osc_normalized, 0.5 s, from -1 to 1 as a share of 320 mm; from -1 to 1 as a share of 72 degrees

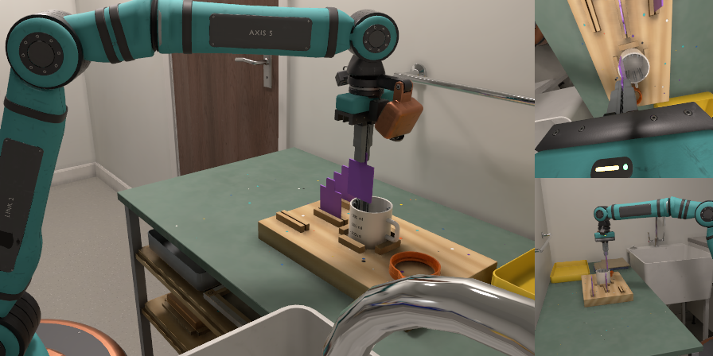R 688 399 231, -1 0 -100, 43 90 0, 2. Base. Camera 983 -551 574, -43 82 -37, 89 46 -1

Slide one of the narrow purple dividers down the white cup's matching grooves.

[0.022, -0.002, -0.013, 0.000, 0.000, 0.000, 1.00, 0.000, 0.000, 0.000]
